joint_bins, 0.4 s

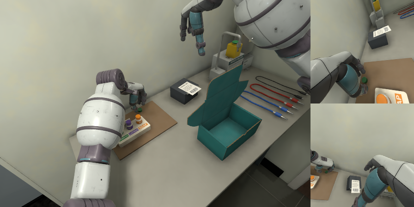R joints 97 19 -42 97 38 -110 45, 803 -38 1226, 0 0 -100, 100 0 0, 85, tips 21 -14 152, 22 130 152, 9 54 93. L joints 76 27 -34 74 56 -74 -18, 902 187 915, -1 0 -100, -77 64 1, 37, tips 21 -29 153, 34 -87 154, 9 -88 154. Torso joints 468. Base. Camera 276 252 1471, 73 -18 -67, -31 -95 -8

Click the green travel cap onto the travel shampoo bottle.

128 128 128 128 128 128 128 184 128 128 128 128 128 128 128 128 128 131 123 127 116 127 132 123 80 128 128 128 128 128 128 128 128 128 128 128 128 128
